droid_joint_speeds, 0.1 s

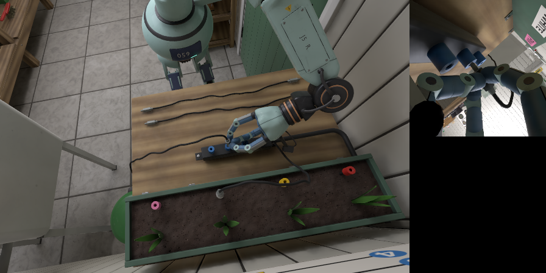R joints -22 52 63 -56 89 120, 568 24 849, 0 -85 -52, 21 -51 84, 0, tips 0 1 138, 8 8 144, -12 0 145. Torso joints 161. Base. Camera 747 -68 1353, -40 4 -92, 28 96 -8

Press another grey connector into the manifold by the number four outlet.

[-0.01, -0.09, 0.02, 0.02, 0.06, -0.04, 0.96, 0.000, -0.013, 0.005, 0.000, 0.000, 0.000, 0.000, 0.000, 0.000, 0.000, 0.000, 0.000, 0.00]
